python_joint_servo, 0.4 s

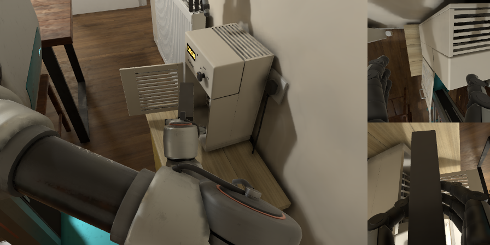R joints 82 42 -135 116 -23 -16 1, 460 -43 206, 27 71 -65, -94 34 -2, 39, tips 0 -32 144, 23 25 147, 0 25 146, -23 24 147. L joints 79 45 -62 71 -90 99 -72, 634 291 431, 2 -27 -96, -13 -96 26, 126, tips 0 76 145, 23 -74 147, 0 -74 147, -23 -74 147. Torso joints 578. Base. Camera 289 -555 782, 22 67 -71, 95 -31 0
right.servo_j([1.428, 0.728, -2.348, 2.031, -0.404, -0.279, 0.017])
right.gripper.move(0.039)
right.move_thumb(0.000, -0.032, 0.144)
right.move_index(0.023, 0.025, 0.147)
right.move_middle(0.000, 0.025, 0.146)
right.move_ring(-0.023, 0.024, 0.147)
left.servo_j([1.379, 0.783, -1.084, 1.246, -1.576, 1.726, -1.252])
left.gripper.move(0.126)
left.move_thumb(0.000, 0.076, 0.145)
left.move_index(0.023, -0.074, 0.147)
left.move_middle(0.000, -0.074, 0.147)
left.move_ring(-0.023, -0.074, 0.147)
torso.move(0.578)
base.move(0.000, 0.000, 0.000)

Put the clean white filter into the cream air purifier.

right.servo_j([1.217, 0.602, -2.249, 2.082, -0.303, -0.692, -0.008])
right.gripper.move(0.024)
right.move_thumb(0.000, -0.002, 0.133)
right.move_index(0.023, 0.008, 0.142)
right.move_middle(0.000, 0.007, 0.141)
right.move_ring(-0.023, 0.007, 0.141)
left.servo_j([1.379, 0.783, -1.084, 1.247, -1.576, 1.726, -1.251])
